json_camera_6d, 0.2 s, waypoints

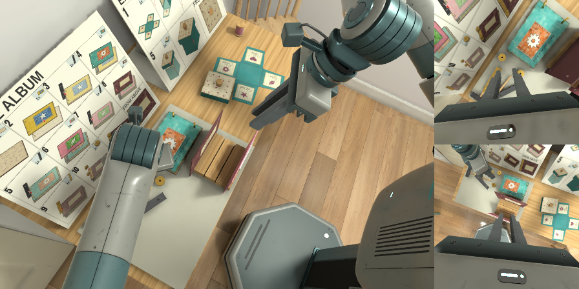R 84 -54 554, -46 36 81, 22 -84 50, 20. L -188 73 674, -24 26 94, 93 -20 29, 33. Base. Camera 732, 13 -42 -90
{"right": {"position": [0.084, -0.054, 0.554], "rotation": [-0.859, -0.408, -0.310, 0.220, -0.840, 0.496], "gripper": 0.020}, "left": {"position": [-0.188, 0.073, 0.674], "rotation": [-0.265, -0.945, 0.191, 0.934, -0.203, 0.293], "gripper": 0.033}, "base": [0.000, 0.000, 0.000]}

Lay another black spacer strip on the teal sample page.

{"right": {"position": [0.084, -0.054, 0.554], "rotation": [-0.859, -0.408, -0.309, 0.220, -0.840, 0.496], "gripper": 0.020}, "left": {"position": [-0.204, 0.098, 0.659], "rotation": [-0.416, -0.902, 0.120, 0.865, -0.352, 0.357], "gripper": 0.033}, "base": [0.000, 0.000, 0.000]}
